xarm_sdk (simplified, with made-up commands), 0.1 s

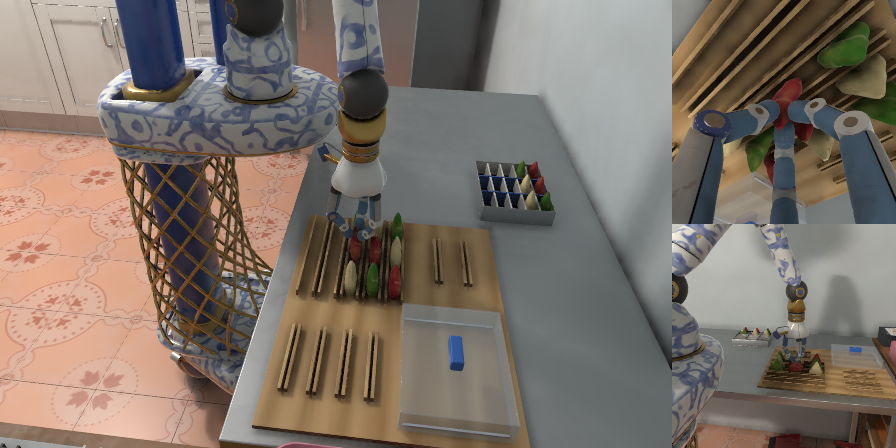R 303 -309 73, 0 -1 -100, 94 34 0, 9, tips 0 -13 147, 11 6 146, -10 6 147. Base. Camera 354 -1044 629, -10 80 -60, 99 13 2
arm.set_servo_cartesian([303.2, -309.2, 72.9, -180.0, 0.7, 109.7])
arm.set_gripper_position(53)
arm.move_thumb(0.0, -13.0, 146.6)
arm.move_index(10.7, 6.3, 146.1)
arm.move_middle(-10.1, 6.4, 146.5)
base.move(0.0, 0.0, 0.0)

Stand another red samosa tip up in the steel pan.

arm.set_servo_cartesian([308.5, -303.5, 114.6, -179.9, 0.7, 109.7])
arm.set_gripper_position(0)
arm.move_thumb(0.0, -8.8, 144.8)
arm.move_index(6.7, 3.5, 143.7)
arm.move_middle(-5.7, 3.4, 144.3)
base.move(-0.1, -0.1, 0.0)
